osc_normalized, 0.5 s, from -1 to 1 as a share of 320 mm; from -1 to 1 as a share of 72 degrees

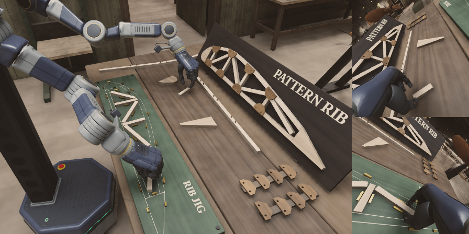R 506 -488 35, 0 0 -100, 100 -6 0, 11, tips 15 28 124, 15 66 125, 7 44 68, -10 41 61, -22 40 56. L 693 -10 45, -1 0 -100, -67 74 0, 17, tips 15 -24 124, 15 -69 125, 7 -43 74, -10 -40 66, -21 -39 60. Base. Camera 532 -1007 659, 8 78 -62, 99 -12 -2

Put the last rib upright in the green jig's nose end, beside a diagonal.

[0.000, 0.000, 0.105, 0.000, 0.000, 0.000, 0.78, 0.000, 0.000, 0.000, 0.000, 0.000, 0.000, -0.003, -0.004, 0.010, 0.000, 0.000, 0.007, -0.001, 0.001, 0.003, 0.000, 0.000, 0.000, 0.000, 0.000, 0.000, 0.66, 0.000, 0.000, 0.000, 0.000, 0.000, 0.000, 0.000, 0.000, 0.000, 0.000, 0.000, 0.000, 0.000, 0.000, 0.000, 0.000, 0.000, 0.000]
